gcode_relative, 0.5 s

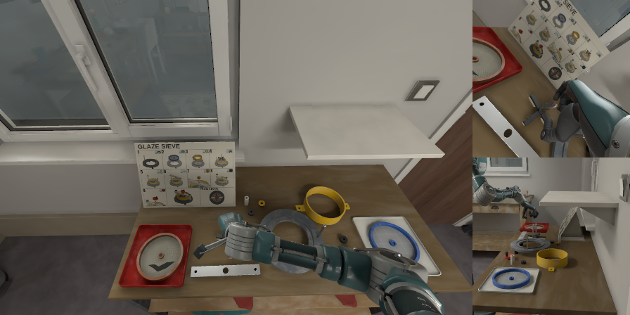R 429 10 144, 0 -3 -100, 96 27 -1, 26, tips 16 19 106, 16 76 107, 7 43 75, -10 40 66, -21 39 60. Base. Camera 134 -7 821, 70 -3 -71, -4 -100 0

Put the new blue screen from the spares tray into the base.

G91 G1 X1.0 Y-141.4 Z26.8 A0.3 B-0.2 C-13.6 S26.2
